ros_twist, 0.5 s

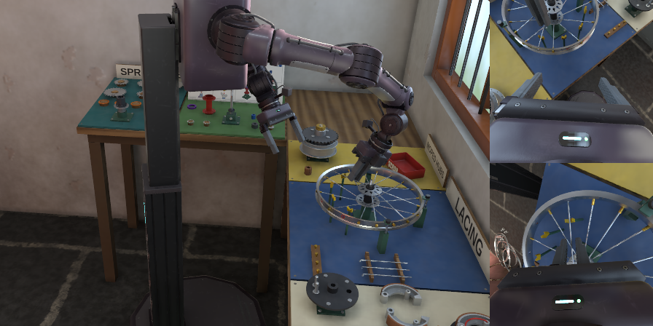R 466 -167 109, -40 12 -91, 90 25 -36, 15. L 283 -48 176, 34 -56 -76, -86 -52 0, 110. Base. Camera -196 -1453 952, 21 84 -50, 98 -22 4

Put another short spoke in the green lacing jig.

right_twist: {linear: {x: -0.043, y: -0.075, z: 0.096}, angular: {x: -0.19, y: -0.29, z: -0.68}}
right_gripper: {position: 0.015}
left_twist: {linear: {x: 0.000, y: 0.000, z: 0.000}, angular: {x: 0.00, y: 0.00, z: 0.00}}
left_gripper: {position: 0.110}
cmd_vel: {linear: {x: 0.000, y: 0.000}, angular: {z: 0.000}}
